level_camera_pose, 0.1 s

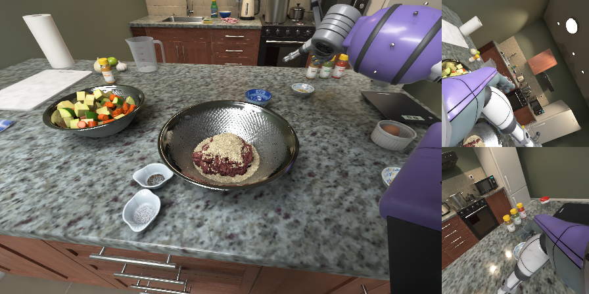R 257 185 636, -35 60 72, 91 2 42, 96, tips 15 -12 123, 21 106 124, 4 106 125, -13 107 122. L -237 -57 145, 84 -9 53, 52 -9 -85, 96, tips 15 12 123, 21 -106 124, 4 -106 125, -13 -107 122. Camera 361, 0 67 74, 100 0 0
R564546409465560572591502542096t500500500i500500500m500500500r500500500 L441486286584491553552491415096t500500500i500500500m500500500r500500500

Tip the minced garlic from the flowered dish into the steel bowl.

R574553413470560574592498539096
